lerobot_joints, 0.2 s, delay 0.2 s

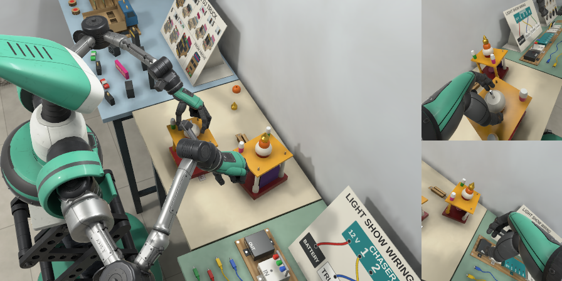R joints 107 86 -70 128 -97 84 -138, 437 -300 283, 0 0 -100, 100 0 0, 25, tips 14 27 125, 24 67 125, 6 67 125, -10 41 66, -21 39 59. L joints 94 53 -83 123 78 -50 52, 442 1 177, -18 -38 -91, -87 49 -3, 61, tips 15 -9 125, 24 -85 126, 7 -85 125, -10 -41 64, -22 -40 58. Torso joints 220. Base. Camera 126 -907 1265, 25 59 -77, 92 -39 0
{"right_j1.pos": 106.8, "right_j2.pos": 86.1, "right_j3.pos": -70.4, "right_j4.pos": 127.8, "right_j5.pos": -97.1, "right_j6.pos": 83.9, "right_j7.pos": -138.4, "right_grip.pos": 26, "right_thumb_x.pos": 14.4, "right_thumb_y.pos": 26.6, "right_thumb_z.pos": 124.6, "right_index_x.pos": 23.8, "right_index_y.pos": 66.6, "right_index_z.pos": 125.4, "right_middle_x.pos": 6.0, "right_middle_y.pos": 66.7, "right_middle_z.pos": 125.5, "right_ring_x.pos": -9.7, "right_ring_y.pos": 40.5, "right_ring_z.pos": 66.1, "right_little_x.pos": -21.5, "right_little_y.pos": 39.3, "right_little_z.pos": 59.4, "left_j1.pos": 94.0, "left_j2.pos": 52.6, "left_j3.pos": -83.2, "left_j4.pos": 122.9, "left_j5.pos": 77.7, "left_j6.pos": -50.4, "left_j7.pos": 52.5, "left_grip.pos": 63, "left_thumb_x.pos": 14.6, "left_thumb_y.pos": -8.9, "left_thumb_z.pos": 124.6, "left_index_x.pos": 24.2, "left_index_y.pos": -84.6, "left_index_z.pos": 125.6, "left_middle_x.pos": 6.6, "left_middle_y.pos": -85.1, "left_middle_z.pos": 125.0, "left_ring_x.pos": -10.1, "left_ring_y.pos": -41.1, "left_ring_z.pos": 63.9, "left_little_x.pos": -21.9, "left_little_y.pos": -39.7, "left_little_z.pos": 58.0, "t1.pos": 219.5, "forward.pos": 0.0, "left.pos": 0.0, "turn_left.pos": 0.0}

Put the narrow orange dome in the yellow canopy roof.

{"right_j1.pos": 106.8, "right_j2.pos": 86.0, "right_j3.pos": -70.4, "right_j4.pos": 127.8, "right_j5.pos": -97.1, "right_j6.pos": 83.9, "right_j7.pos": -138.4, "right_grip.pos": 26, "right_thumb_x.pos": 14.5, "right_thumb_y.pos": 26.3, "right_thumb_z.pos": 124.5, "right_index_x.pos": 23.7, "right_index_y.pos": 66.8, "right_index_z.pos": 125.4, "right_middle_x.pos": 6.0, "right_middle_y.pos": 66.7, "right_middle_z.pos": 125.5, "right_ring_x.pos": -9.8, "right_ring_y.pos": 40.6, "right_ring_z.pos": 65.4, "right_little_x.pos": -21.3, "right_little_y.pos": 39.4, "right_little_z.pos": 59.4, "left_j1.pos": 95.2, "left_j2.pos": 55.8, "left_j3.pos": -81.7, "left_j4.pos": 123.5, "left_j5.pos": 76.2, "left_j6.pos": -53.5, "left_j7.pos": 57.9, "left_grip.pos": 64, "left_thumb_x.pos": 14.8, "left_thumb_y.pos": -8.2, "left_thumb_z.pos": 124.7, "left_index_x.pos": 24.2, "left_index_y.pos": -84.8, "left_index_z.pos": 125.6, "left_middle_x.pos": 6.6, "left_middle_y.pos": -85.1, "left_middle_z.pos": 125.0, "left_ring_x.pos": -10.1, "left_ring_y.pos": -40.1, "left_ring_z.pos": 65.8, "left_little_x.pos": -21.2, "left_little_y.pos": -39.3, "left_little_z.pos": 59.2, "t1.pos": 219.5, "forward.pos": -0.1, "left.pos": 0.2, "turn_left.pos": 0.0}
